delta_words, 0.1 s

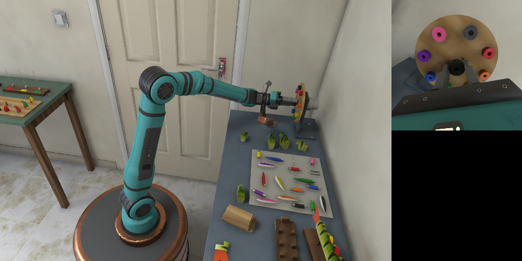R 494 705 1149, 98 0 -20, -12 -83 -55, 34. Base. Camera 875, 0 61 79, 100 0 0

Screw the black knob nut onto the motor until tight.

R up 1 tipaway 0 open 11 B500500500
